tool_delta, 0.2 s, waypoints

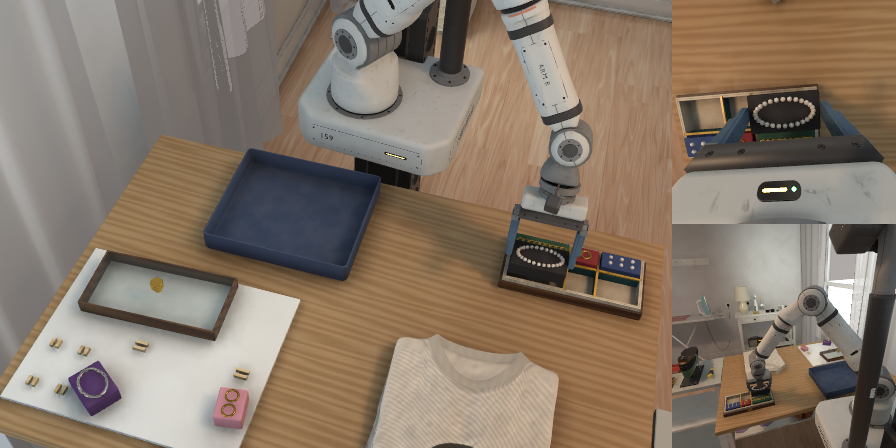R 375 1176 961, -11 94 -33, -96 -1 29, 102. Base. Camera 1248, 0 75 66, 100 0 0

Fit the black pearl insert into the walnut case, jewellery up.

R498500505500498500494 B500500500
